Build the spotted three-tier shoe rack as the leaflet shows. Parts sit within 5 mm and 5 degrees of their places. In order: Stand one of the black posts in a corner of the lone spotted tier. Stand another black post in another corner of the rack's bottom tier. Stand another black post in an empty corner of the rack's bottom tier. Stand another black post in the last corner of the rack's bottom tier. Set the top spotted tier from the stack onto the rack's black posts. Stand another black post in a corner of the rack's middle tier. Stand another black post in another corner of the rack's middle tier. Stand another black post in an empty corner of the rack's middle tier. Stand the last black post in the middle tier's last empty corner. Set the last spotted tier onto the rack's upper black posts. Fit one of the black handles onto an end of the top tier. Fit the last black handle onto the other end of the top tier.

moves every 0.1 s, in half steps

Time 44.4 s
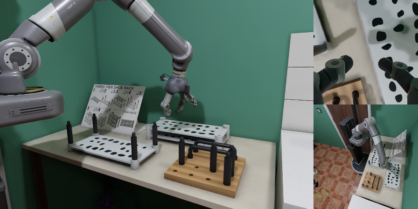C511 R521560494489596525572491569046t500465676i530624657m500534679r470624657e452433459

R562526571480474484500t500474500m500525500
R559528572478474484500t500472500m500526500
R553532570478476486500t500471500m500527500
R543534562481478487500t500470499m500526499
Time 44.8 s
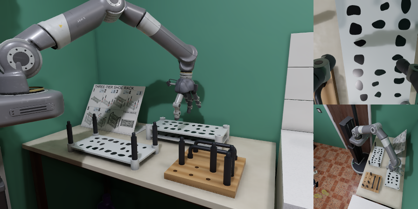C511 R534566510495600506556497583109t500433677i530624657m500566679r470624657e456449474

R528532540489484490500t500473499m500522500
R514524520494492494500t500485500m500516499
R507512505t500495500
Rt500496499m500502500
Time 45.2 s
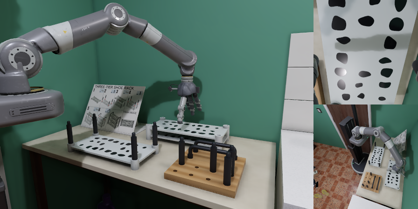C511 R538571516500600499549501587152t500410677i530624657m500590678r470624657e458458480

Rt500497499
hold
hold
hold
Rt500498499m500503499
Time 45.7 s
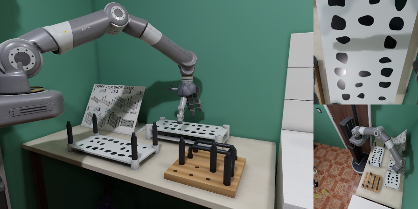C511 R538571516500600500549500587152t500407676i530624657m500590678r470624657e458458480

Rt500490494i500498501m500511494r500498501
Rt500481486i500496502m500518489r500496502
Rt500477482m500523484
Rt500481484i500497501r500497501
